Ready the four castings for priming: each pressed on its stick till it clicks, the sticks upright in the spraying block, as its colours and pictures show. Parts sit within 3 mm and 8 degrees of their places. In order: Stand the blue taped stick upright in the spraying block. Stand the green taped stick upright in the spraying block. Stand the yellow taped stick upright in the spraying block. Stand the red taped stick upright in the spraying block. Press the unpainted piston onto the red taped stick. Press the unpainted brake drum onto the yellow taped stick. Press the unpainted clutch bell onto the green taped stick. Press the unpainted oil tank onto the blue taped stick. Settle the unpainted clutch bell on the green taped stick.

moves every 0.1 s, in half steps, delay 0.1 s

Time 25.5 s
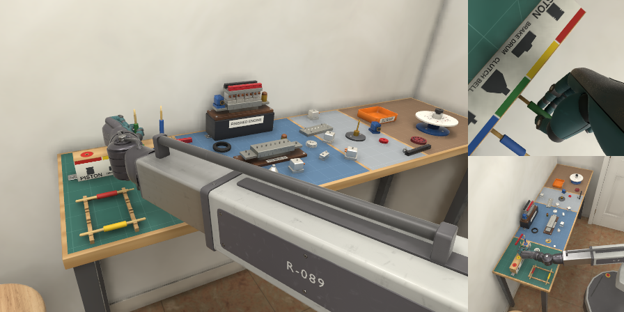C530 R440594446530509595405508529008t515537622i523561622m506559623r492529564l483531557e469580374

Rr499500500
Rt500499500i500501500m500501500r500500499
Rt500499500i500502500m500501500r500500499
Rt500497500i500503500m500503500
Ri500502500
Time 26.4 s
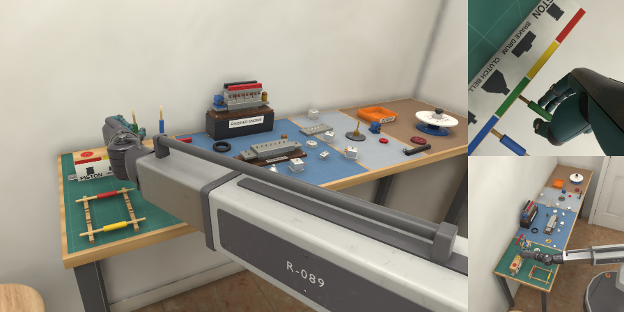C530 R440594446530509595405508529020t515531622i524566623m506565623r492530570l483531561e469580374

R491492469r500500505l500501503
R491490453495504505500r500501504l500501502
R490490443489508512500l500501502
R496496449482510516500r500501503l500501505
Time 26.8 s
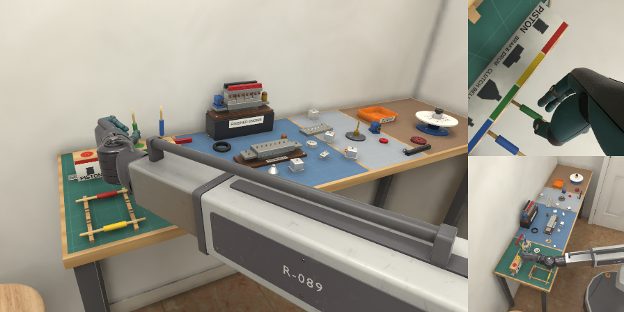C530 R438592437531512594405506531019t515530622i524565623m506565623r492530576l482532566e468578367

R503502458477514521500
R506504463476516524500
R506504463475514522500l500500501
R506504463475514522500
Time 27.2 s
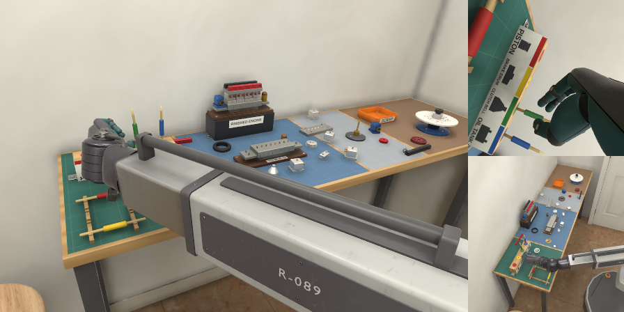C530 R438593427537533587409497540019t515530622i524565623m506565623r492531579l482533570e466573359

R507502465476516524500
R507502465476516524500
R507504465475514522500
R507504465475514522500
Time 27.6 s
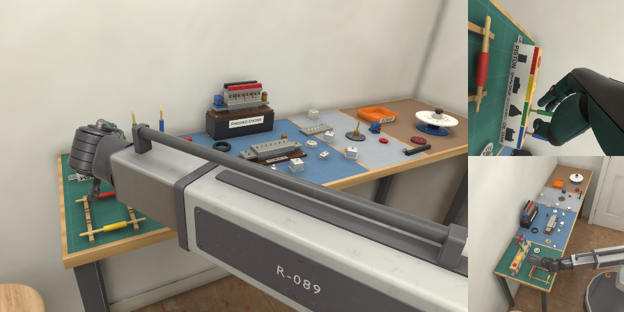C530 R439595418538555574415490552019t515530622i524565623m506565623r492531579l482532570e466567354

R507504465476514524500
R507504465476514524500
R509504464475516522500
R509504464475516522500
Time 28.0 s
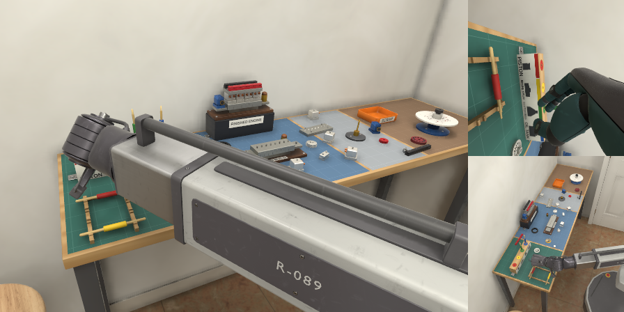C530 R441596409534574558423486563019t515530622i524565623m506565623r492531579l482532570e467562351

R507506465475514522500
R509506464476514524500
R509504466476516524500
R509504466475514522500
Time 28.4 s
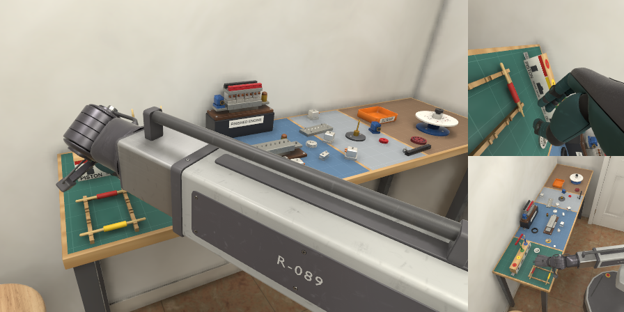C530 R442598400525589539434486574019t515530622i524565623m506565623r492531579l482532570e470558348

R509506466475514522500
R509506466476516524500
R511506466475514522500
R511508466475514522500
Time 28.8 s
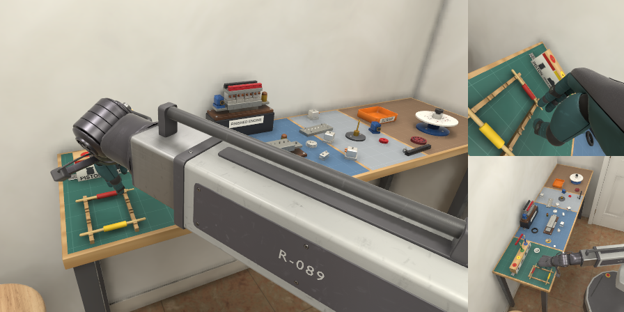C530 R443600391512597519445490583019t515530622i524565623m506565623r492531579l482532570e475555346

R509508466475514522500
R509514466477514521500
R508522471480512518500
R507532481485508513500
